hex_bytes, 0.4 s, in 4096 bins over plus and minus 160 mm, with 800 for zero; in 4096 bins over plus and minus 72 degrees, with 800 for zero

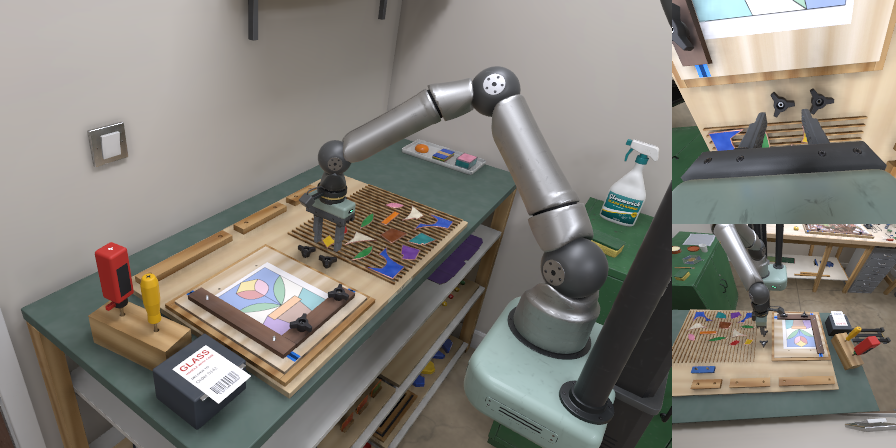R 36 674 1048, 0 100 0, -81 0 58, 50. Base. Camera 762, 4 51 86, 100 -8 0

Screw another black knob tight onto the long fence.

80F80698F8008008008C1800800800
